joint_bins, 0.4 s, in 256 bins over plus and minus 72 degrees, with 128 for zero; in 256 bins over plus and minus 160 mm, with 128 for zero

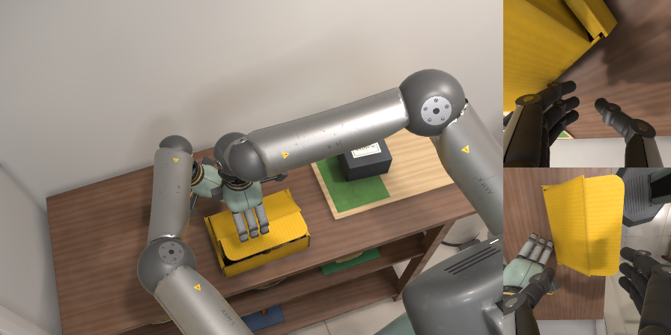R joints 131 -8 -119 83 -60 44 14, 509 93 254, 1 0 -100, -98 20 -1, 89, tips 0 -54 145, 23 52 147, 0 52 146, -23 52 146. L joints 94 13 -114 51 -60 39 -12, 667 68 68, -10 -41 -91, 84 46 -30, 20, tips 0 20 145, 23 -24 148, 0 -18 147, -23 -18 147. Torso joints 712. Base. Camera 70 283 1226, 46 -23 -86, -54 -84 -6

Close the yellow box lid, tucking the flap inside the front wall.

128 128 128 128 128 128 128 181 128 128 128 128 128 128 128 128 128 128 128 128 128 128 128 128 128 128 128 41 128 128 128 128 131 127 128 128 128 128 128 128 128 128 128 128
